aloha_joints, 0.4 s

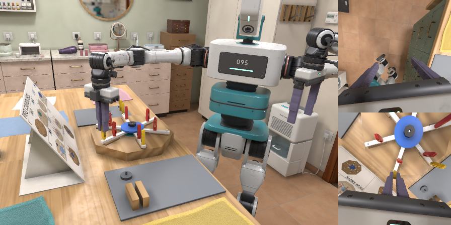R joints 90 48 -81 59 -95 97 16, 568 -427 990, 1 0 -100, 10 99 0, 11. L joints 112 58 -85 118 112 -105 -54, 363 249 1107, 1 0 -100, 89 -45 1, 115. Torso joints 384. Base. Camera 1314 147 1442, -86 -35 -38, -39 92 5
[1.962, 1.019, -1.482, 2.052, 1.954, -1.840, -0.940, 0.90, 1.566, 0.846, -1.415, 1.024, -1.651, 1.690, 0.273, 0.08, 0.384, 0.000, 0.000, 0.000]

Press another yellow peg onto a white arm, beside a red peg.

[1.961, 1.008, -1.484, 2.041, 1.953, -1.842, -0.941, 0.90, 1.532, 0.840, -1.420, 1.015, -1.661, 1.662, 0.444, 0.00, 0.383, 0.000, 0.000, 0.000]
